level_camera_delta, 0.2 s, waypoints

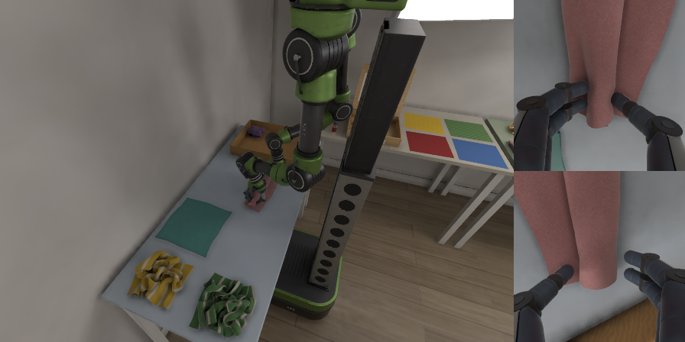R 66 918 1007, -32 93 17, -83 -36 42, 59, tips 0 -39 146, 12 37 147, -12 37 147. L -16 927 836, -14 99 7, 88 16 -45, 26, tips 0 22 146, 12 -21 147, -12 -21 147. Base. Camera 1760, 0 66 75, 100 0 0

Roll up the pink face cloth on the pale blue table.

R497497501501500504502t500500500i500501500m500501500 L500500500500500500499t500499500i500500500m500500500 B500500500
